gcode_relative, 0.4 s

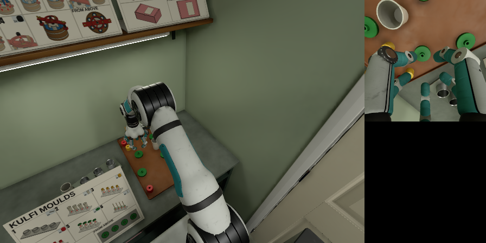R 684 -24 131, 0 1 -100, -5 100 1, 56, tips 0 -36 147, 34 -11 147, 21 29 147, -21 29 147, -34 -11 147. Base. Camera 11 139 912, 59 -42 -69, -57 -82 0

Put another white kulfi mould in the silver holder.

G91 G1 X3.6 Y-82.3 Z-15.9 A0.1 B0.1 C-6.1 S55.6
